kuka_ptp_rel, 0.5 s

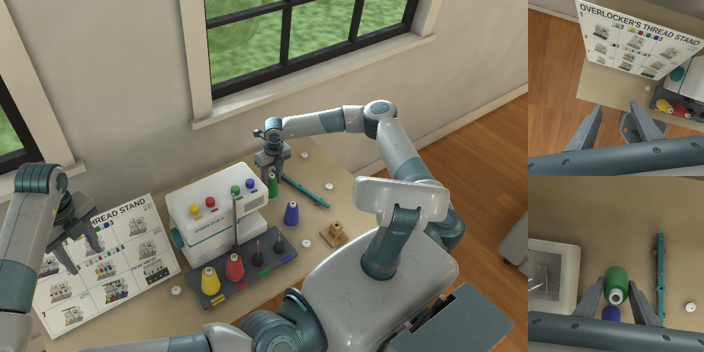R joints 91 32 -105 88 -89 75 -125, 669 -190 103, 0 0 -100, 0 -100 0, 49. L joints 132 71 -108 106 -71 108 -120, 484 480 403, 0 0 -100, 41 -91 0, 58. Torso joints 671. Base. Camera -146 424 1204, 56 -40 -72, -56 -83 3

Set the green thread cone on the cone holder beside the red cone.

R: PTP_REL {A1 8.82, A2 5.69, A3 1.55, A4 16.98, A5 4.67, A6 5.02, A7 10.32}
R: GRIP(38.6)
L: PTP_REL {A1 -0.04, A2 -0.06, A3 -0.01, A4 -0.13, A5 -0.01, A6 -0.01, A7 -0.09}
